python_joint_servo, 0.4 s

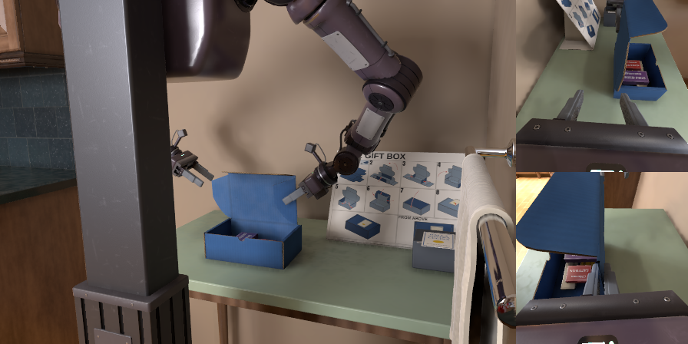R joints 36 36 -62 65 -52 23 4, 475 -79 934, 1 82 -57, 100 4 7, 7. L joints 41 41 -52 48 -71 30 -13, 516 224 970, 8 -82 -56, -100 -3 -9, 60. Torso joints 945. Base. Camera -649 -485 1226, 90 40 -17, 40 -92 -3
right.servo_j([0.629, 0.634, -1.091, 1.140, -0.899, 0.393, 0.075])
right.gripper.move(0.007)
left.servo_j([0.714, 0.714, -0.913, 0.830, -1.234, 0.529, -0.220])
left.gripper.move(0.060)
torso.move(0.945)
base.move(0.000, 0.000, 0.000)

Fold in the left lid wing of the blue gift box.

right.servo_j([0.626, 0.637, -1.088, 1.145, -0.894, 0.388, 0.077])
right.gripper.move(0.000)
left.servo_j([0.734, 0.683, -0.937, 0.784, -1.224, 0.527, -0.234])
